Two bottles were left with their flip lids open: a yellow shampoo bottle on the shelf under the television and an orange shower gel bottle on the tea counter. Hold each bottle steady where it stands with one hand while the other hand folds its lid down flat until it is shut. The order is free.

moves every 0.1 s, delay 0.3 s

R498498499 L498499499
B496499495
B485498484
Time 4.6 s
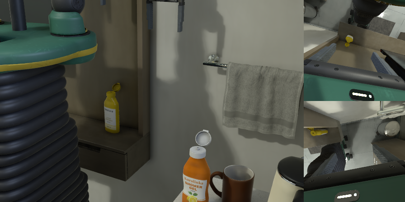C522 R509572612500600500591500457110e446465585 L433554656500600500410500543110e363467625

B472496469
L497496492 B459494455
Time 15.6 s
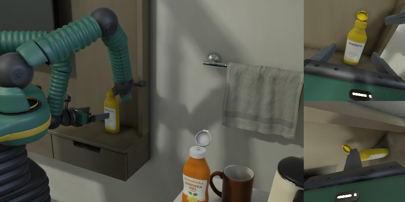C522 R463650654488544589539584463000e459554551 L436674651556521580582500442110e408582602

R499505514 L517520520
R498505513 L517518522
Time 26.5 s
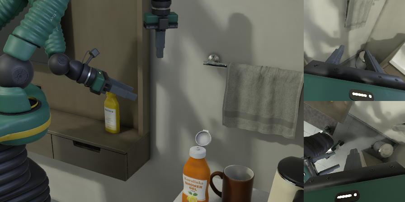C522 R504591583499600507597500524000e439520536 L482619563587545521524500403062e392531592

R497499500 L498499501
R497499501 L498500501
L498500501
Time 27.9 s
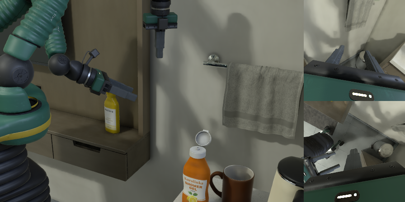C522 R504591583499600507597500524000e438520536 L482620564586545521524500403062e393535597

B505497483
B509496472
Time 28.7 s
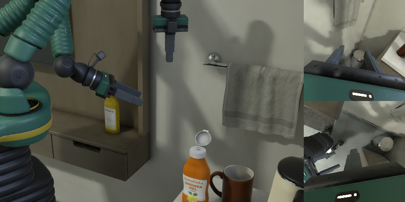C522 R514591567500600507599500512000e444520528 L490619550589545511512500401062e407535594

B522488424
B522488425
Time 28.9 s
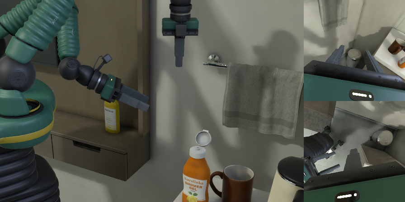C522 R522591552500600507600500502000e448520520 L496619537589545502502500400062e417535589

B522488427
B521488430
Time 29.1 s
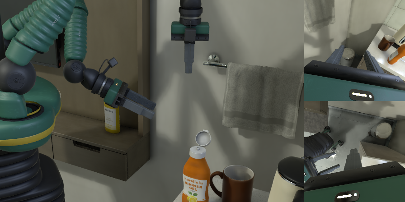C522 R527591538501600507600500494000e451520511 L500620526589545494494500400062e429535583

B519490436
B516491444
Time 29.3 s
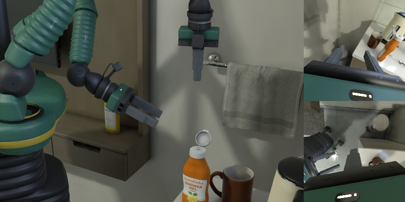C522 R533591515502600507598500479000e453520501 L504620507587545481479500402062e439535576

B514492452
B511494462
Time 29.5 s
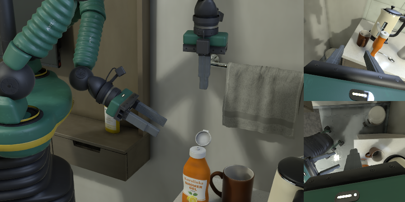C522 R535591497502600507595500469000e454520492 L506620492585545472469500405062e449535568

B508496473
B505498484
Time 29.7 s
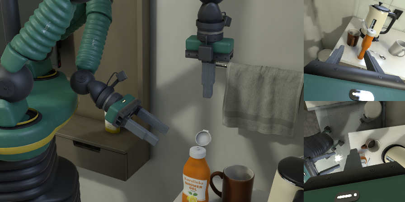C522 R535591482503600507592500460000e454520485 L506620479582545465460500408062e456535561

hold
hold
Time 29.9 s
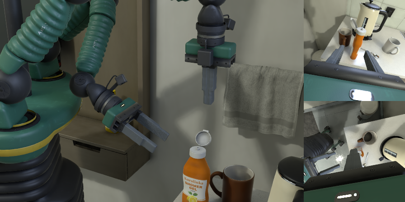C522 R534591471503600506589500455000e454519480 L505620471579545460455500411062e460535555

hold
hold
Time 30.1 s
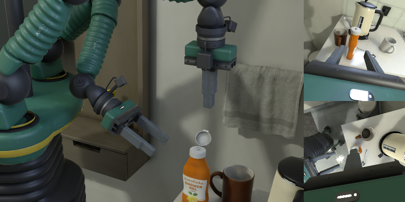C522 R534591467503600506588500452000e454519477 L505620468578545458452500412062e462534553

hold
hold
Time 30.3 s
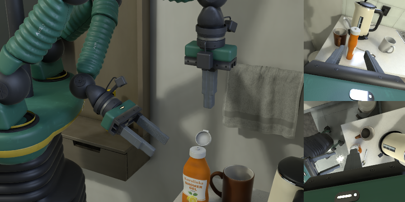C522 R534591467503600506588500452000e454519477 L505620467578545457452500412062e462534553

hold
hold
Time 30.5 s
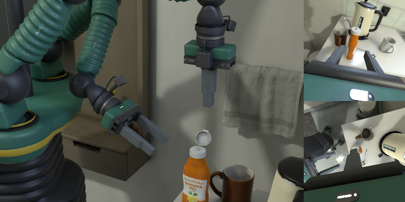C522 R533591468504600506588500452000e454519478 L504619468578545457452500412062e462534553

hold
R499501503 L503504500
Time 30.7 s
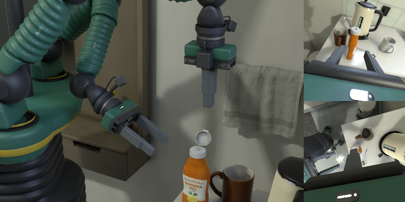C522 R534591467503600506588500452000e454520477 L504620468578545457452500412062e462535553

R500504505 L508510497
R501507507 L513518494500499500500
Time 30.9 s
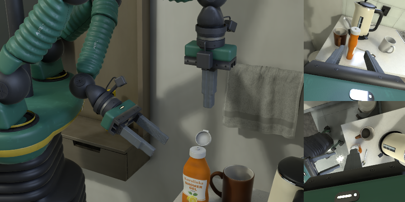C522 R534591467503600506588500452000e454520477 L504620468578545457452500412062e462535553

R502509508 L517522492
R502511508500499500500 L519524492
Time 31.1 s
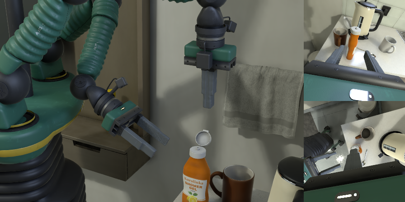C522 R534592468504600506588500452000e454520477 L505621467578545457452500412062e462535552

R501512508 L520523491500499500500
R500512507 L521522490
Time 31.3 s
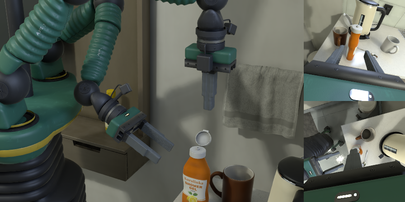C522 R534594469504600506588500452000e454520478 L509626466579545458453500412062e464539551

R500512506 L522520490e510527493
R499512505 L523519490
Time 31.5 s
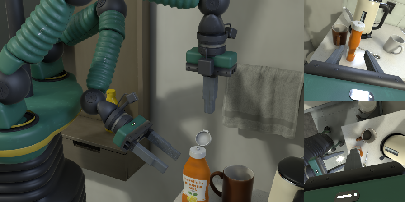C522 R535597470503600506588500453000e455520478 L513631464579545458453500412062e466544548

R500512504 L523518490
R499513504500499500500 L520515490
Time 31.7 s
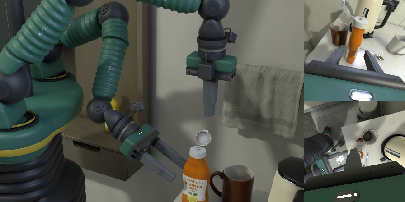C522 R535599471503600506588500453000e455521479 L517635462579545459454500411062e468549546

R499513503 L516510491499500500500
R499513502 L511506494
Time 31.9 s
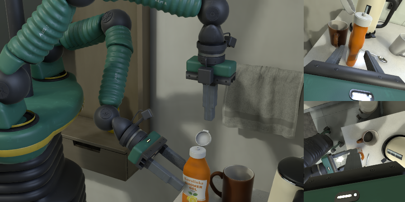C522 R535602472503600506588500453000e456521479 L524640459579546459454500411062e470555545

R499512501 L506503497500500500487
R498510501 L502500499
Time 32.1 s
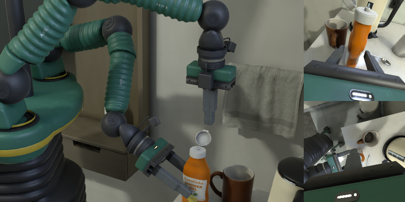C522 R535606473503600506589500454000e456522479 L528644457579546459454500411062e471559543

R498508501 L500499500500500500480
R498506501 L499498501
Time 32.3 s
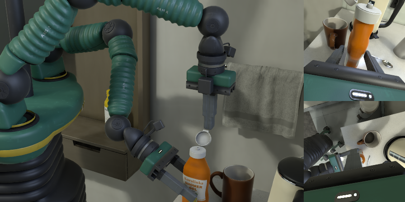C522 R536609473503600506589500454000e457522479 L530645455579545459454500411062e471562542

R499503501
hold
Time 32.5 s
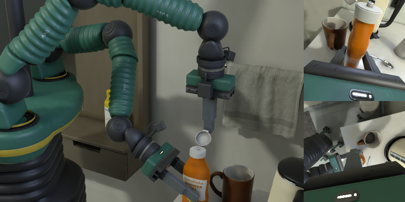C522 R535611473503600506589500454000e458523479 L531646455579546459454500411043e471562542

L499498501499500500495
hold
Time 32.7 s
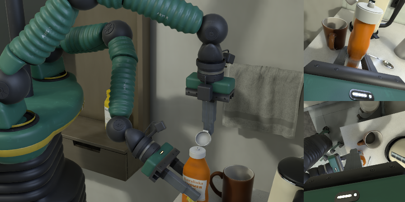C522 R535613473503600506589500454000e458523479 L531646455579546460454500411039e471562541

hold
R498495498
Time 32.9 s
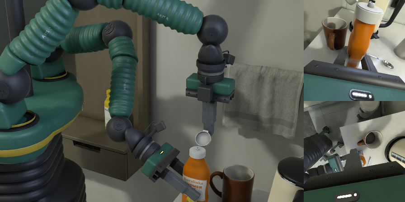C522 R535613473503600506589500454000e458523479 L531646455579546459454500411039e471562541

R496492495500501500500
R494488492
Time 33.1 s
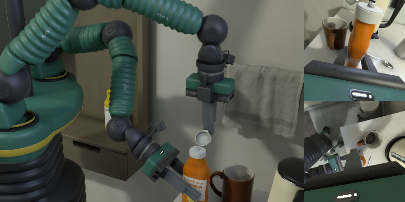C522 R535613473503600506589500454000e458523479 L531646455579545459454500411039e471562542

R492486489
R490487484
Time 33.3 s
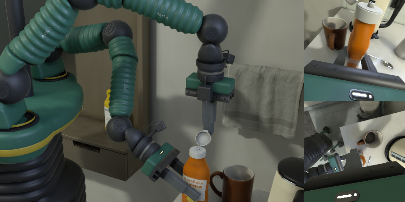C522 R535612472503600506589500453000e458523479 L531646455579546459454500411039e471562542

R488490482
R487496481
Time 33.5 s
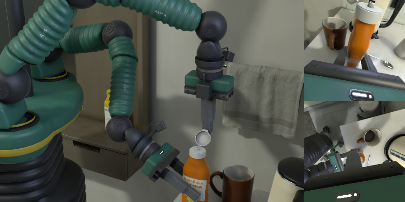C522 R534610470503600506588500453000e457522478 L531646455579545459454500411039e471562542

R488501482
R489505483
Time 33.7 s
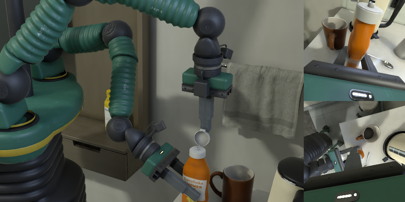C522 R532608466503600506588500453000e455520477 L531646455579545459454500411039e471562542

R490505485
R492506488
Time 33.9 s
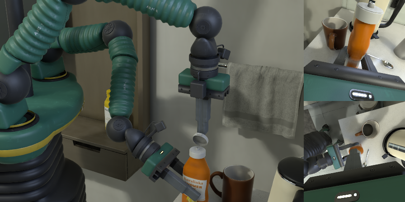C522 R530607463504600506588500453000e453519476 L531646455579545459454500411039e471562542

R494507493
R496508497
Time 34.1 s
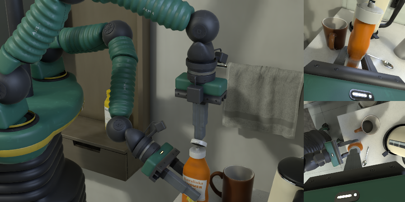C522 R528609458503600506588500453000e452519474 L531646455579545459454500411039e471562542

R498507499
R499508501
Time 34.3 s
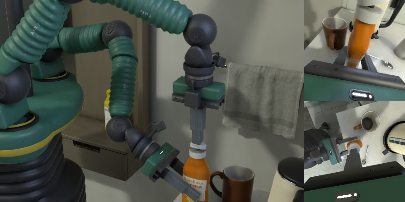C522 R526610456503600506588500453000e452518473 L531646455579545459454500411039e471562542

R499511501
R499514501
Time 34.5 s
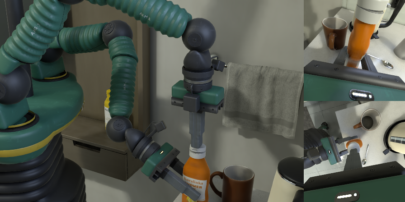C522 R526612455503600506588500453000e452519473 L531646455579545459454500411039e471562542

R499517501
R499517501 L499498501500500500500
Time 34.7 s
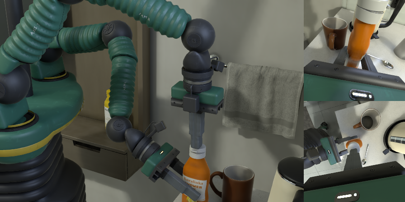C522 R526612455504600506588499453000e452519473 L531646455579545459454500411039e471563541

hold
hold
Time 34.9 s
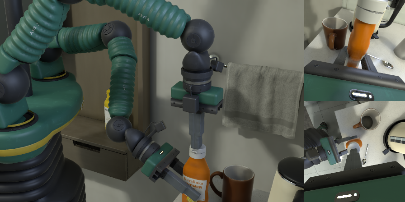C522 R526613455504600505588499453000e452519473 L531646455579545459454500411039e471563541

L501500500
hold
hold
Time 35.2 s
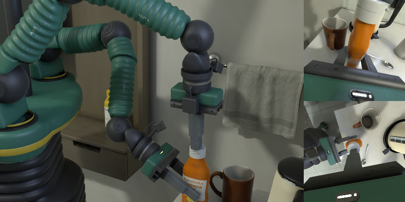C522 R526613455504600505588499453000e453519473 L531646455579545459454500411039e471563541

R499515502
R499510502 L501500500500500500524
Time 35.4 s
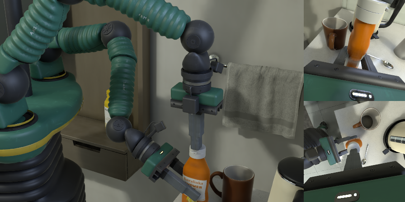C522 R526613455504600505588499453000e453519473 L531646455579545459454500411039e471563541

R499499502
R499485502
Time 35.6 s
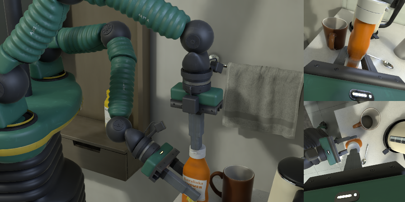C522 R526613455504600505588498453000e453519473 L531646455579545459454500411039e471563541

R499471501
R497462501 L496496503
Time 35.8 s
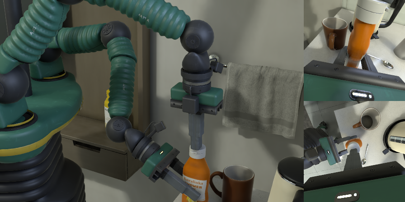C522 R526613455504600505588499453000e453519473 L531646455579545459454500411046e471563541

R496464502 L491493505
R497467501 L487490507
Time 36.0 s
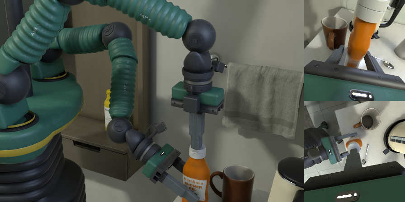C522 R526612455503600506588500453000e452519473 L532646455579545459454500411063e471563541

R498472500 L481486511
R499476500500500500540 L475479514
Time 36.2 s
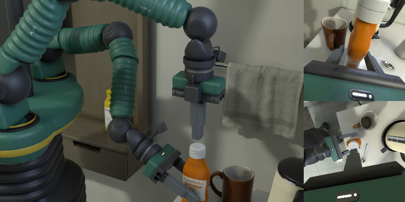C522 R526606455503600506588500453000e450517473 L532646455579545459454500411063e471563541

R498478500500500500540 L468471518
R497480500500500500540 L464464520e491464514
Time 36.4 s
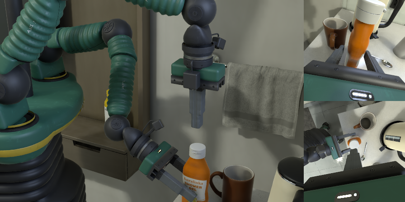C522 R526599455504600506588500453000e449516473 L529645456579545459454500411063e471561542

R498483500500500500540 L463459520e488462516
R498487501500500500540 L468459518e485464515
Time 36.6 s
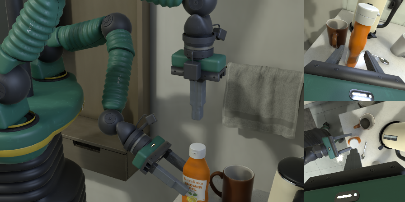C522 R526593454503600506588500453000e448516473 L525642458579545459454500411063e470555544

R499492501500500500540 L475466513
R499494501500500500540 L484476509
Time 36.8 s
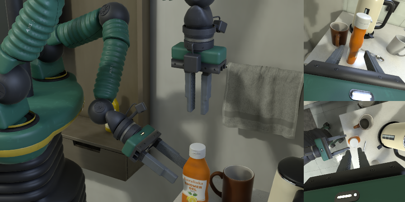C522 R525588454503600506588500453029e447515473 L516633463579545459454500411063e468547547

R499497501500500500538 L492488505
hold
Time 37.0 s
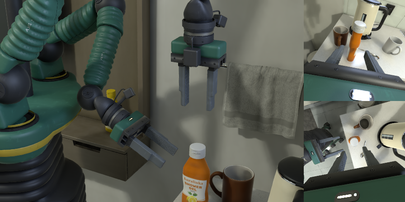C522 R525585454503600506588500453058e447515473 L509625466579545459454500411063e464539550

hold
R499499501
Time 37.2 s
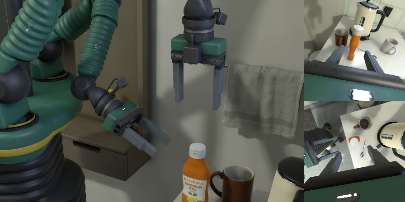C522 R525584454503600506588500453087e448516473 L505619468579545459454500411063e462535552

L499498501
hold
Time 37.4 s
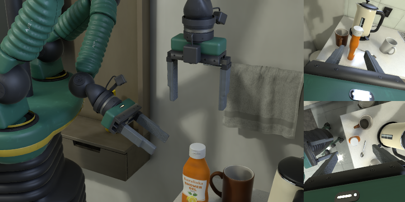C522 R525584454504600506588500453110e447516473 L505619469579545459454500411063e461534552

hold
hold
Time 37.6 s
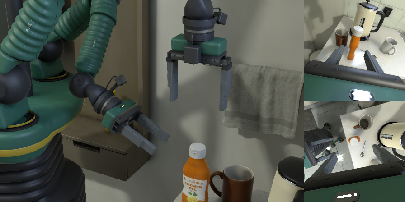C522 R525584454503600506588500453110e447516473 L505619468579545459454500411063e461534552

hold
hold
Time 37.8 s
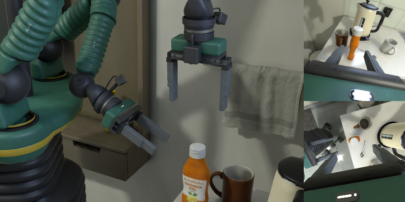C522 R525584454503600506588500453110e447516473 L505619468579545459454500411063e461534552

hold
hold
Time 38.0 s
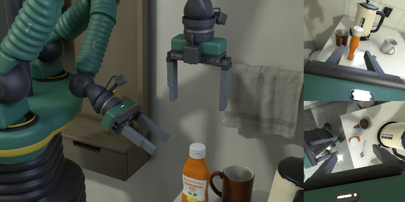C522 R525584454503600506588500453110e447516473 L505619468579545459454500411063e461534552

hold
hold
